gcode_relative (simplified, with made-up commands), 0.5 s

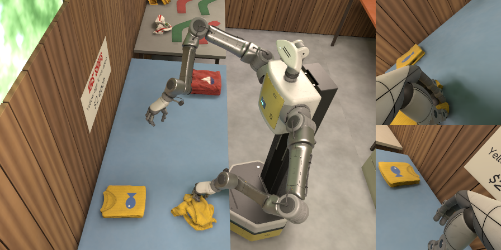R 688 -130 223, 0 0 -100, 98 22 0, 39, tips 14 23 134, 25 78 135, 6 79 135, -12 79 132. L 531 256 25, 1 0 -100, -93 37 0, 13, tips 16 -34 134, 25 -62 136, 7 -64 135, -11 -61 132. Base. Camera 877 1109 1590, -19 -64 -74, -97 23 4

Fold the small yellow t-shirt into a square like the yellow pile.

T2 G91 G1 X0.0 Y0.0 Z0.0 A0.0 B0.0 C0.0 S0.0
T2 M100 (thumb) 1.7 -7.8 -0.3
T2 M100 (index) 0.3 8.1 -0.5
T2 M100 (middle) 0.0 7.4 -0.2
T2 M100 (ring) 0.0 8.1 -0.7
